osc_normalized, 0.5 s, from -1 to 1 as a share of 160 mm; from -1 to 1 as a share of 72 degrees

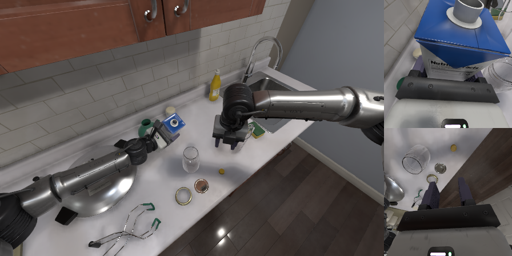R 468 -202 257, -1 0 -100, -45 -89 0, 42. L 637 -32 177, 58 -78 -24, -79 -45 -42, 67. Base. Head -15 50. Camera 234 -20 664, 62 -17 -77, -26 -97 0

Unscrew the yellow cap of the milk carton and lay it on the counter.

[0.000, 0.000, 0.000, 0.000, 0.000, 0.000, 0.11, -0.065, -0.028, -0.029, 0.052, -0.096, 0.005, -0.37, 0.000, 0.000, 0.000, 0.000, 0.000]
